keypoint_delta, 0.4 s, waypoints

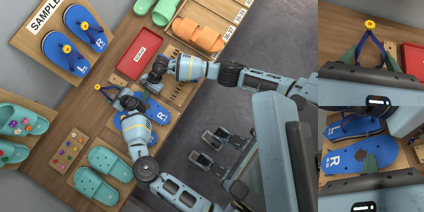R -75 1066 208, -41 67 -62, -83 1 55, 0. L -239 1060 237, -66 61 44, 56 0 83, 76. Base. Camera 1101, 0 99 16, 100 0 0

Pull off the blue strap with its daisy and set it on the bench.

R501502500505502498497502503 L502504500511500517489500483 B500500500
